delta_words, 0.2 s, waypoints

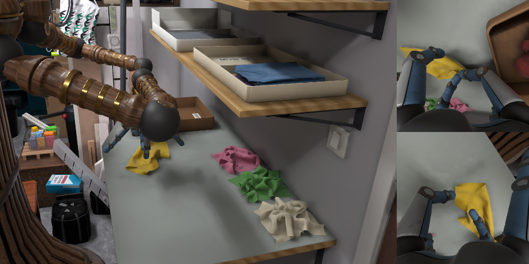R -190 658 1283, -1 100 0, -26 0 97, 54, tips 0 -37 179, 145 0 158, 0 37 179, -146 0 157. L -202 683 1552, 12 95 -29, -55 31 78, 0, tips 0 0 172, 69 -2 183, 0 -18 176, -146 0 158. Camera 1552, 1 41 91, 100 -3 0

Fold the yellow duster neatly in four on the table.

R right 5 down 2 away 18 ccw 9t500500500i501500499m500500500r500500500 L left 1 up 1 away 1 tipnear 4 tipright 2t500489492i500500500m500513493r500500500
